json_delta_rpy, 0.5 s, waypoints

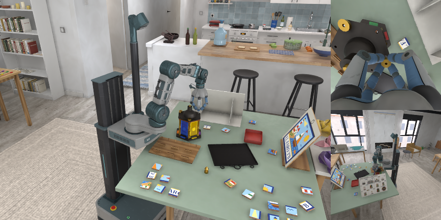R 322 386 1002, 0 0 -100, 90 44 0, 19, tips 0 -18 157, 19 0 157, 0 20 157, -19 0 157. Base. Camera 1039 -1070 1801, -51 73 -45, 82 57 0

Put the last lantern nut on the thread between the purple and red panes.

{"arm": {"position": {"x": 0.1, "y": -0.8, "z": -12.7}, "grip": 0.03, "thumb": {"thumb_x": 0.0, "thumb_y": 9.6, "thumb_z": -4.9}, "index": {"index_x": -13.8, "index_y": 0.0, "index_z": -6.8}, "middle": {"middle_x": 0.0, "middle_y": -14.7, "middle_z": -7.2}, "ring": {"ring_x": 14.7, "ring_y": 0.0, "ring_z": -7.2}}}
